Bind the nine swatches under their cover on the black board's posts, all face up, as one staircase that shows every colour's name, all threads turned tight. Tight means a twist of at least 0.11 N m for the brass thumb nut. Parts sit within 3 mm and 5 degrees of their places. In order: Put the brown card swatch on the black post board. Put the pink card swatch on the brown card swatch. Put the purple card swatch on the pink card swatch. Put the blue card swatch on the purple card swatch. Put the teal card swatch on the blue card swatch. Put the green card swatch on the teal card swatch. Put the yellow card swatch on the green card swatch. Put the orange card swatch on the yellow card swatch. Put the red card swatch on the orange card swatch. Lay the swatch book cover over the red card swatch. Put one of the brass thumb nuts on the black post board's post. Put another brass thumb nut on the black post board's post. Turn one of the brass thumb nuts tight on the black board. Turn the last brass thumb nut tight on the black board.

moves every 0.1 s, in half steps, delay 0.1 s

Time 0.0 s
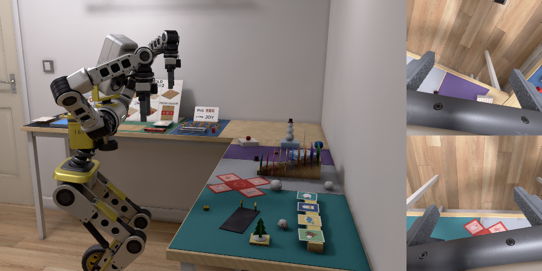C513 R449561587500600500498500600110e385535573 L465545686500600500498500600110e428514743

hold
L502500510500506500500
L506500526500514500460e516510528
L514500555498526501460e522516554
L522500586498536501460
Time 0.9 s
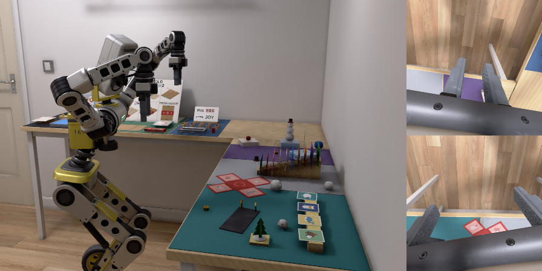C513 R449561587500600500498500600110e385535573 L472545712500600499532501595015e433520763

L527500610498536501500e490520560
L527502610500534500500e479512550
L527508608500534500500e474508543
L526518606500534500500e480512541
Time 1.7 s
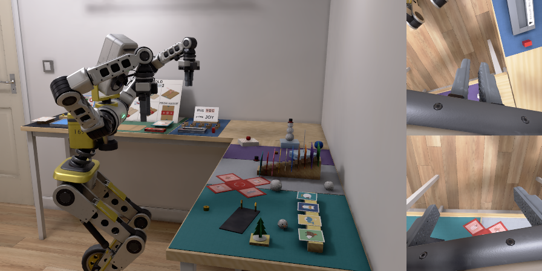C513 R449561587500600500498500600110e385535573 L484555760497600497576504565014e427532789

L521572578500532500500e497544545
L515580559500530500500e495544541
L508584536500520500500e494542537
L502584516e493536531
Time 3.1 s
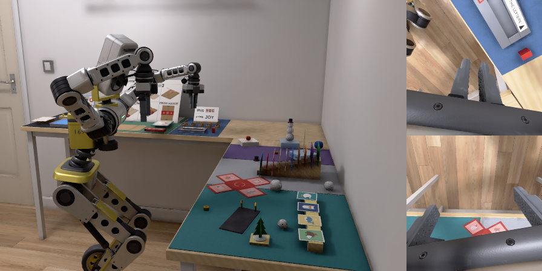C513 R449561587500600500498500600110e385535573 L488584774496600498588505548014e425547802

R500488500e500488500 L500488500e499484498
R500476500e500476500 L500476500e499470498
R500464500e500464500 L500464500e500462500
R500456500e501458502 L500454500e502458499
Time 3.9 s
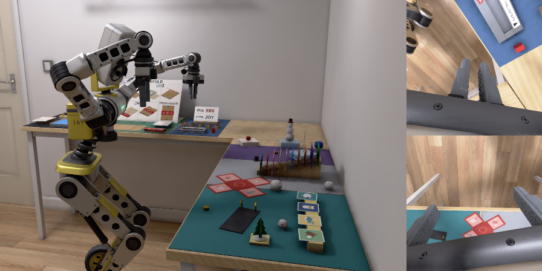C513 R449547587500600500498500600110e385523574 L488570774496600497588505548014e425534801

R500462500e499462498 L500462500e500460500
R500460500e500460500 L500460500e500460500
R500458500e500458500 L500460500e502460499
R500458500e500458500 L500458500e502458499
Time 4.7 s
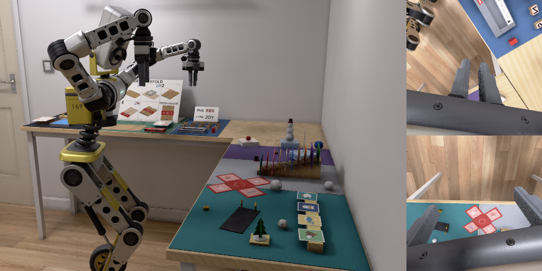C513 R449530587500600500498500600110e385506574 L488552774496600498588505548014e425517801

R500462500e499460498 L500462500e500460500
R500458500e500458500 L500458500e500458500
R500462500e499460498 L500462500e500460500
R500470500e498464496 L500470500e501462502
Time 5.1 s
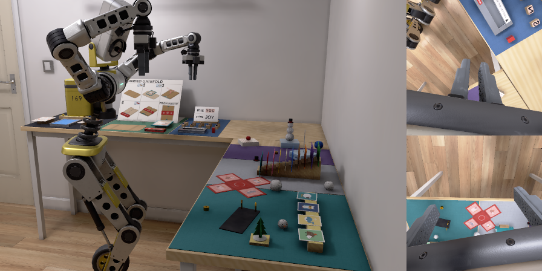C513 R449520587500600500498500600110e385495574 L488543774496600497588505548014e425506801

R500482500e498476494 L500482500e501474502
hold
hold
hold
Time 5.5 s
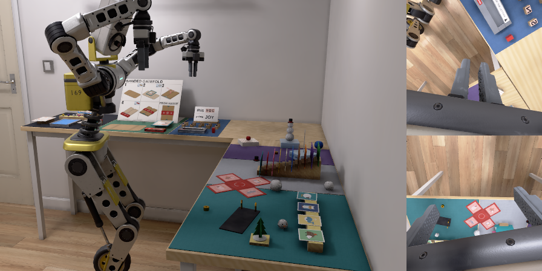C513 R449518587500600500498500600110e385492573 L488541774496600498588505548014e425502802

hold
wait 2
R499502498500502500500
R497510493503504501500
R495522489506508500500
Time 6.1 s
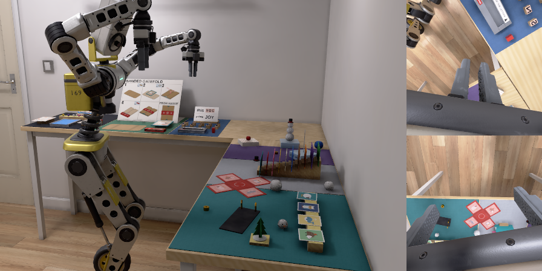C513 R449518587500600500499500600110e384493573 L488541774496600498588505548014e425502802

R493534488511512500500
R493544488513516501500
R494554490514516503500e496558469
R498562496514516503500e502568467
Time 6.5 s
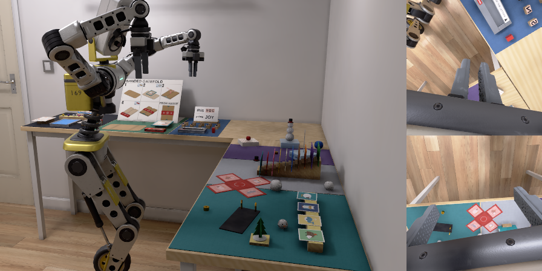C513 R448525585500600507507493600110e383499569 L488541774496600497588505548014e425502802

R503570507517516504500e511574468
R509574522517514506500e522580469
R515576537516510508500e534582473
R519572553514504507500e546580479
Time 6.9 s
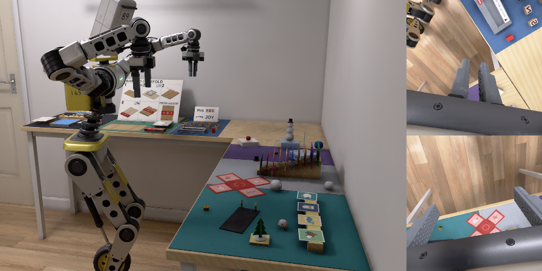C513 R449542587498598521519480596110e387519561 L488540774496600497588505548014e425502802

R523566566509500507500e559578485
R526558580507496506500e573568494
R525548589502492506500e583560503
R521538595497490503500e588544509 Le499496498
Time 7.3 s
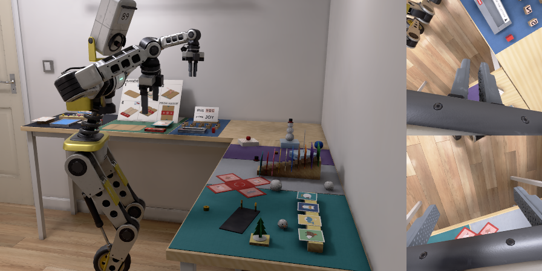C513 R454555602493596527520475595110e402535559 L488541774496600498588505548014e425502802

R517530595494488500500e589528518
R514522598488486498500e596514524
R507514592485484495500e592498529
R500510575484486493500e577492529
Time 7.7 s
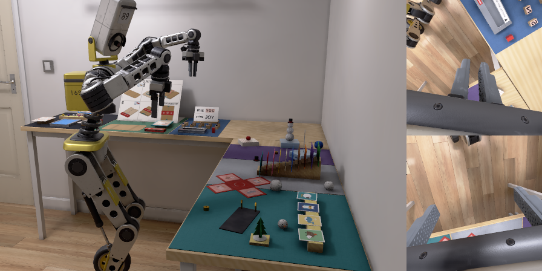C513 R458561623490598520511481598110e422538564 L488541774496600498588505548014e425502802

R496508564485488491500e567484531
R495506552485490491500e558480530
R495504541485492491500e546476529 Le500496500
R496504532487494490500e537476526
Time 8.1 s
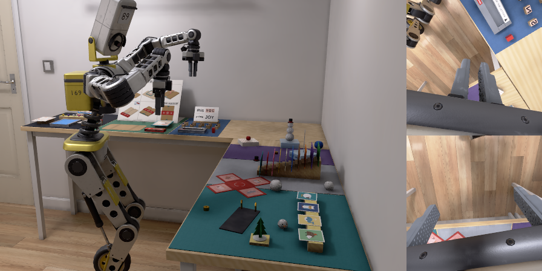C513 R457563635495599509502491600110e432535569 L488540774496600498588505548014e425502802

R495504524491494493500e528484521
R497502514494496496500e516486513
R498500505497498497500
hold
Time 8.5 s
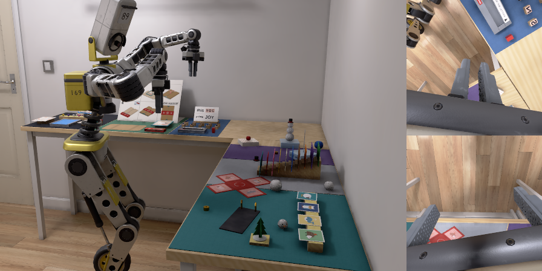C513 R456563640500600501498499600110e438531574 L488540774496600498588505548014e425502802

hold
hold
B500500499
B502500494
B505500486
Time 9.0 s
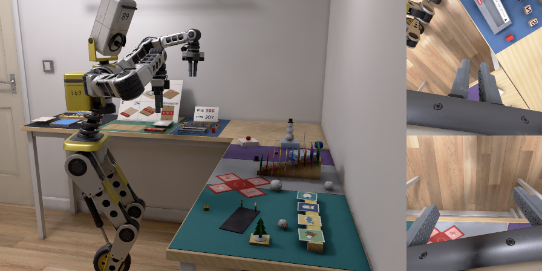C513 R456563640500600500498500600110e438531573 L488541774496600498588505547014e426502801

B508500476
B511500468
L501500497 B514499460
B516499453
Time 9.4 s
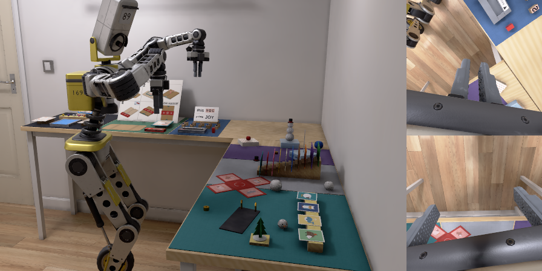C513 R456563635500600500504500600110e434531570 L496541767496600498591505542014e435502798

B518499446
L502500499 B521499439
B523499433
R499502498 B524499429
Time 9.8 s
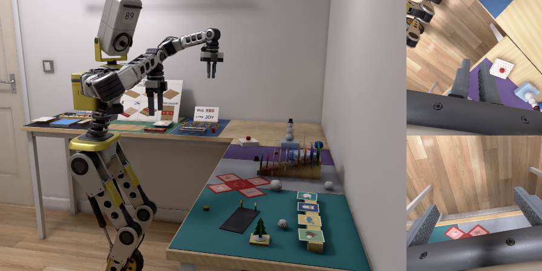C513 R454563622500600500522500597110e418531560 L518541743496600498597505525014e468502783

B525498425
L499498498 B527498421
B528498418
B528498417
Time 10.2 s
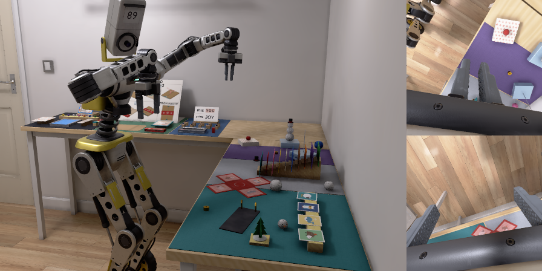C513 R448563608500600500541500591110e404531555 L536540714495600499600505505014e491502766

B528497417
B528497417
B527498418
B527498420
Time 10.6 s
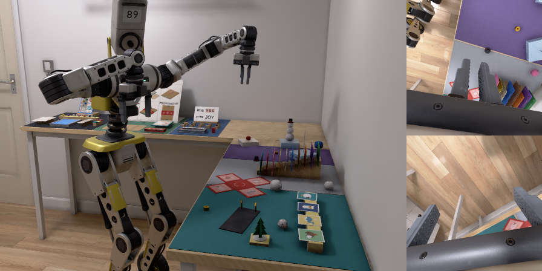C513 R437564590500600500565500576110e377531552 L550540668495600501597505477014e524502726

B526498423
B525499427
B523499432
B521499438
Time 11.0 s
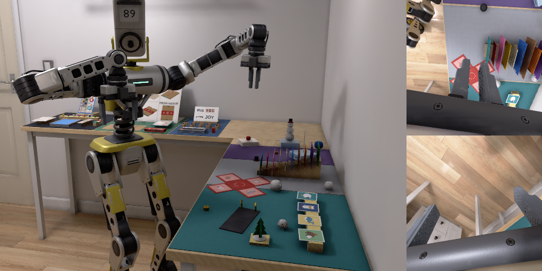C513 R426564580500600500579500562110e362531554 L552541633496600502591505458014e537502701

L499500503 B519499444
B517499450
L501500502 B514499458
B511499466
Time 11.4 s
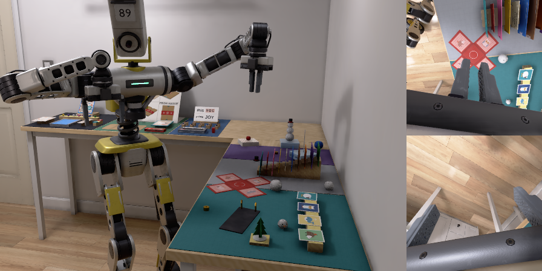C513 R414564572500600500589500546110e345531560 L548541602496600503581505442014e546502668

R500498500 L501500502 B509500474
R502498499 B506500482
L503500503 B503500491
B504500502
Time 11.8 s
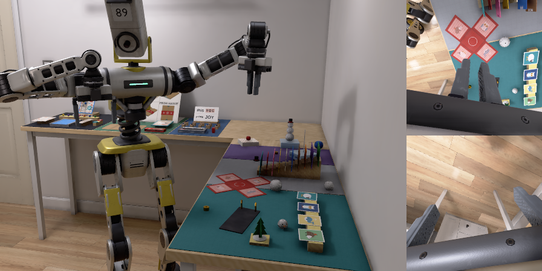C513 R409563570500600500592500540110e341531562 L545541591496600503577505436014e547502659

R501500502 B513500516
B525501532
L503504497 B538502546
B548503558
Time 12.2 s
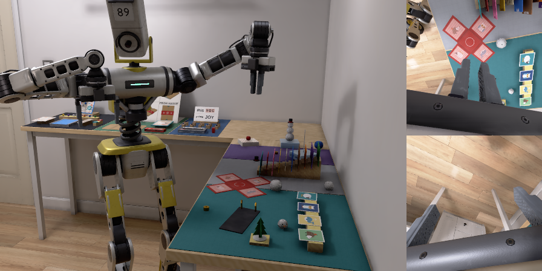C513 R418563563500600500589500545110e353531547 L552540592496600502581504441014e551502661

R504500498 L503502501 B555503566
B558503571
B559504572
B556504570
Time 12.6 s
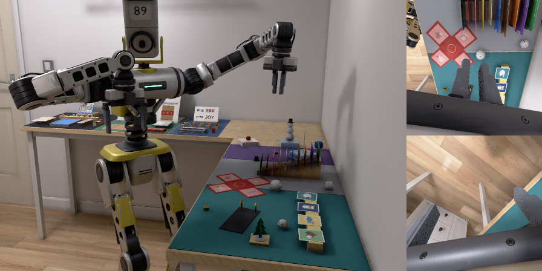C513 R449563542500600500579500562110e390531513 L575541598496600502591505458014e560502665

L501500502 B551503563
B543502553
B533502541
L497498499 B521501527
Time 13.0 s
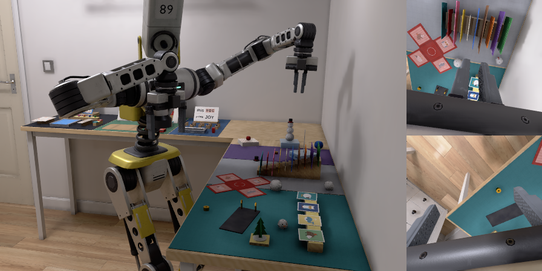C513 R479564530500600500566500575110e424531492 L593541607495600501597505475014e566502670

hold
R494500500
L496498500
hold
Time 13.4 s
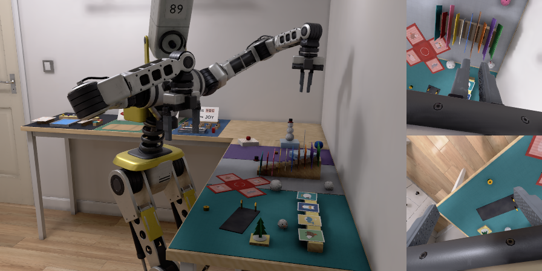C513 R484563528500600500564500577110e428531490 L596541609495600501598505478014e567502671

hold
hold
hold
hold
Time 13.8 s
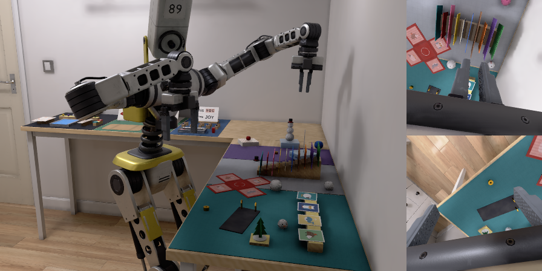C513 R484563528500600500564500577110e427531490 L596541609495600501597505478014e567502671

hold
R513500512505510496500 L499500498
R532500526510522492472 L498500496
R560500547515536483500 L498508490500502500500
R583500566520546475500 L499516487
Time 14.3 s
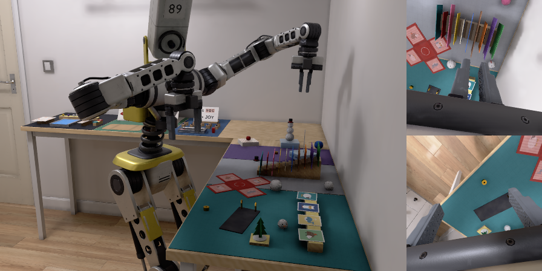C513 R489563532505600504572494569083e429531490 L596541608495600501597505478014e567502671

R596498576522546469500 L499530487
R600496576521544468500e568500507 L498544490
R599496574519542466500e572498512 L498558494
R599496572514542464500e580500517 L499568498
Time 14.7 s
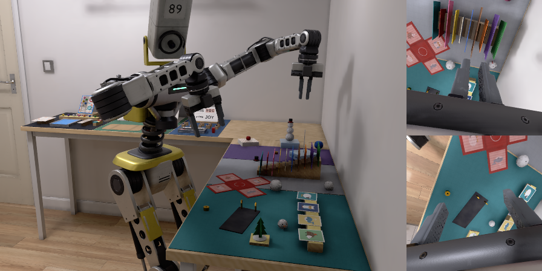C513 R512563549533594513587465536082e447531491 L595550605496600501597505477014e568505670

R600496571511542463500e590496526 L500572500
R600496570508542462500 L500574500
R595494563504546462500 L502578499
R586492558503546464500 L500582500500502500500
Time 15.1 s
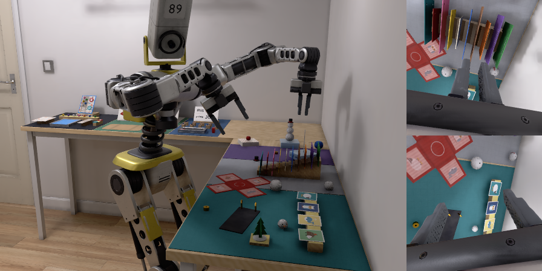C513 R533562564559581503581441506082e468530499 L595566605495600501597505477014e570511671

R562498540502536473500 L500580500
R534508521500524485500 L500570500
R514522507500512494500 L497550499
R503534503 L497530499
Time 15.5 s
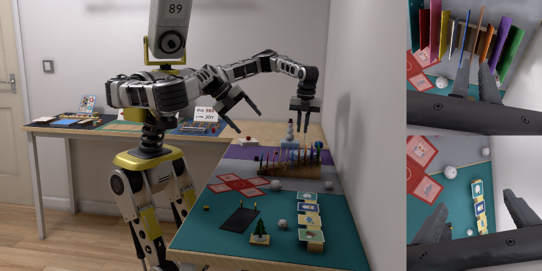C513 R542564569568573491572431490082e480531507 L595581605495600501597505476014e572516671

R500532500 L500512500
R497524499
R498514501
L500500500
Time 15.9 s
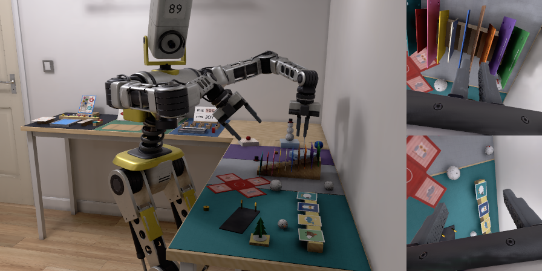C513 R541570570568573491572431491082e480534507 L595583605496600501597505477014e572517671

hold
hold
L502506504500498500500
L501514508
L500528511
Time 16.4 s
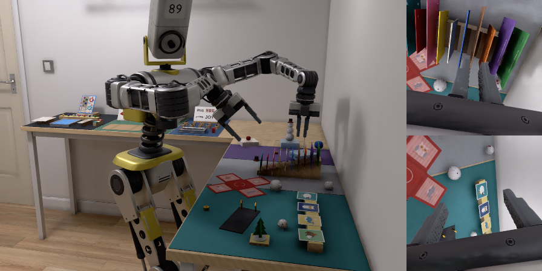C513 R541570570568573491572431491082e480534507 L595584606496600501597505477014e572517672

L500538511
L500546506
L498548501e506522498
L498542501e506526498
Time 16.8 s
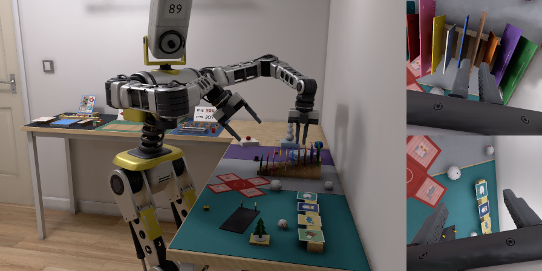C513 R541570570568573491572431491082e480534507 L595592607495600501597505477014e573520673

L498534501e504524500
L500520500
L500510500500498500486
hold
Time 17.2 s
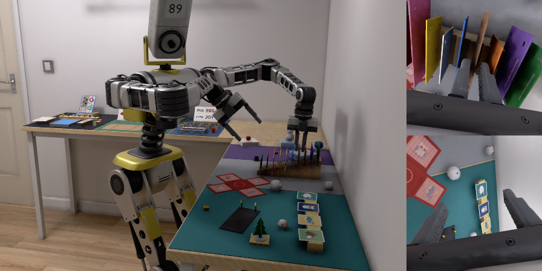C513 R541569570568573491572431491082e480534507 L595598607495600501597505478014e574524672

hold
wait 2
L502490499
L502474499
L502450499499500498500
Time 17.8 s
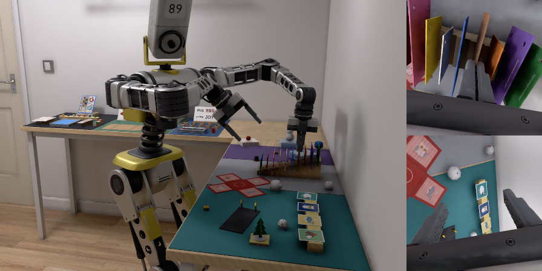C513 R541570570568573491572431491082e480534507 L595598607495600501597505478001e574524672

L502434499
L498432494501500502500
L492438486501500508500
L470456465502498516500e506476463
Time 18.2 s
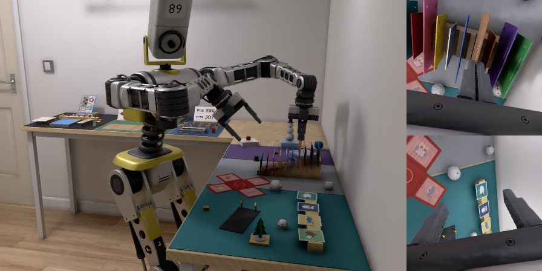C513 R541570570568573491572431491082e480534507 L595584607495600501597505478001e573520673

L448476441504496526500e513480436
L432488424507496534500e516490418
L424494414508496540500e514500408
R502500499 L421494411507496543500e510508407
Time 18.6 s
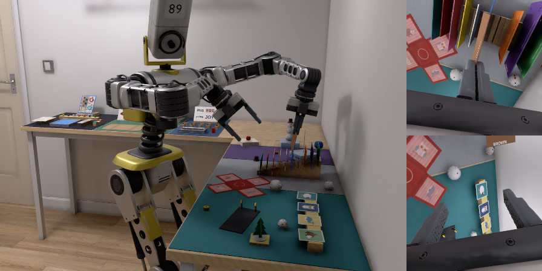C513 R541570570568573491572431491082e480534507 L583578593474597505595526481001e576517656

R504502498 L419494412507494543500e505516407
R508508499 L421492411506494541500e501522407
R513516499 L421490411506496541500e495528407
R519522499 L425490416507496538500e489530409
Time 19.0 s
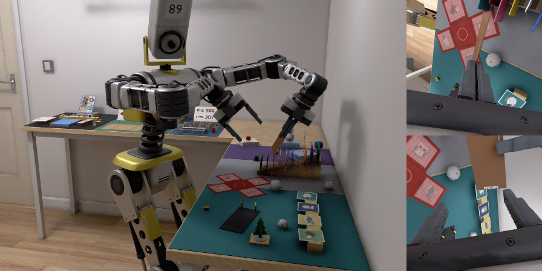C513 R543571569568573491572431491082e480535507 L566577574446584508583555486001e576522636

R521524498 L435492425505496535500e485532422
R516518498 L458494450503496523500
R510508498 L477498475501498513500
L492498490
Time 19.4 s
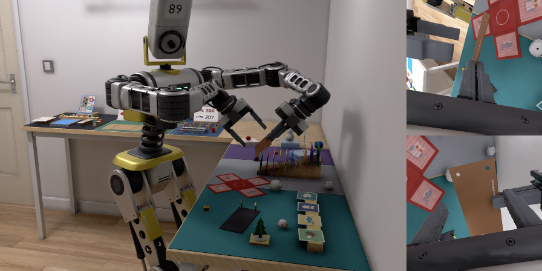C513 R547575569568573491572431491082e481537507 L554575561429570510569571491001e573527624

hold
hold
hold
R508510499
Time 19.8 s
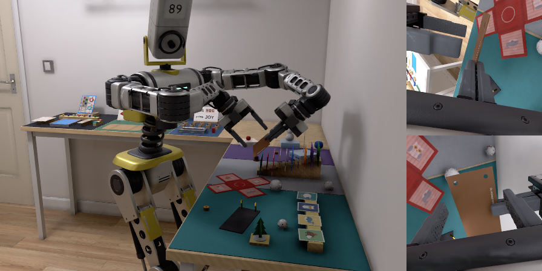C513 R547575569568573491572431491082e481537507 L554575560428569509568572491001e573527624

R514518497499502498500
R520522496
R520518496
R512512497
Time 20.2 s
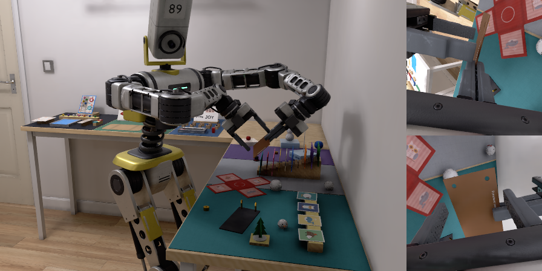C513 R550579568569572490571431490082e482539508 L554575560428569509569572491001e573527624

R504506498502500499479
hold
L500500500
hold
L500500500500500500513
